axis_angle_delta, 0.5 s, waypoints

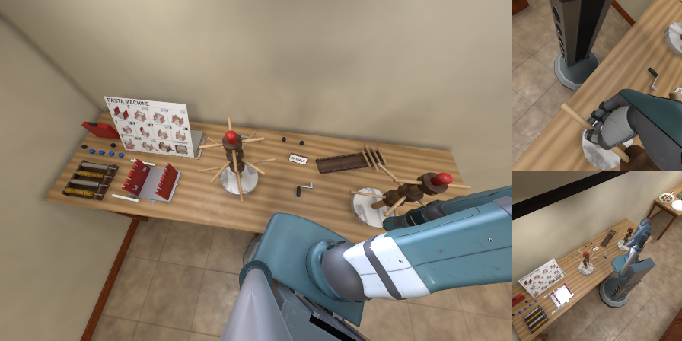R 319 -265 1011, 19 -61 -77, -17 75 -64, 7, tips 16 35 124, 24 57 126, 6 58 126. Base. Camera -6 200 1737, 38 19 -90, 45 -89 0

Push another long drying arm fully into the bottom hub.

position: 0.1 0.1 0.0; rotation: 0.00 0.12 -0.99 1.0; gripper: 0.0; thumb: 0.0 1.3 -0.4; index: -0.2 -0.7 -0.2; middle: -0.1 -0.6 -0.3
base: 0.0 0.0 0.0
